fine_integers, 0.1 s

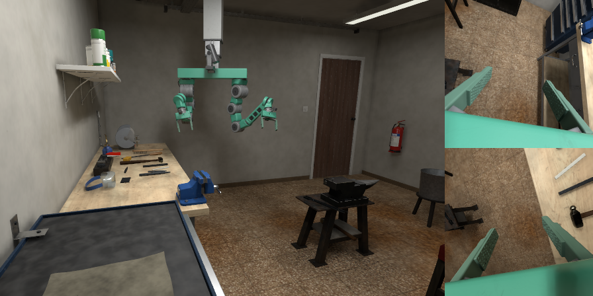R 390 -156 1115, 20 23 -95, 35 -92 -15, 89. L 325 484 1141, 62 5 -78, 29 -94 17, 104. Base. Camera 2357 333 1372, -98 -10 -19, -11 99 1
39005,-15620,111462,-28779,-4963,-3587,8877,32534,48357,114107,28608,5106,10111,10400,0,0,0

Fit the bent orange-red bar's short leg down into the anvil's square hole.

39131,-20711,110080,-29951,-2874,-3575,8566,32525,48361,114107,28616,5110,10112,10400,-2,-10,4
